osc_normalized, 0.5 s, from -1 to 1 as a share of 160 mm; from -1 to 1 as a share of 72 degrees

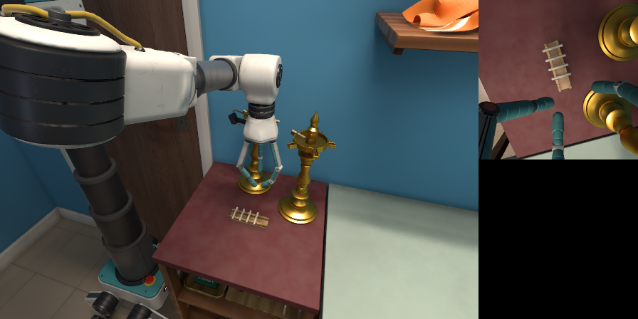R 515 56 180, 2 -2 -100, 74 67 1, 41, tips 0 -13 200, 48 28 199, -11 6 200. Camera 619 -446 638, -24 76 -60, 95 30 -1

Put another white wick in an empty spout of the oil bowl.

[-0.134, -0.035, -0.656, 0.007, 0.007, -0.129, 0.52, 0.000, 0.000, 0.000, 0.000, 0.000, 0.000, 0.000, 0.000, 0.000]
